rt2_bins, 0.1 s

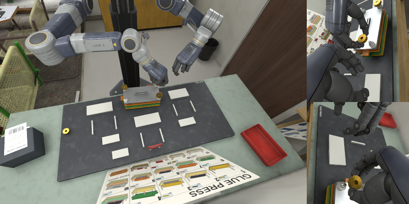R 448 78 131, 0 0 -100, 50 86 0, 19, tips 14 29 124, 23 64 125, 6 63 125, -10 43 56, -22 42 51. L 419 199 159, 0 -1 -100, -50 87 -1, 31, tips 15 -24 124, 24 -70 125, 7 -70 125, -10 -40 66, -21 -39 60. Base. Camera 870 -79 654, -51 18 -84, 25 97 5

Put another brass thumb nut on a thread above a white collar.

0 128 128 128 129 128 128 242 128 128 128 128 128 128 128 128 128 128 128 128 128 128 128 128 128 128 128 128 128 171 128 128 128 128 128 128 128 128 128 128 128 128 128 128 128 128 128 128
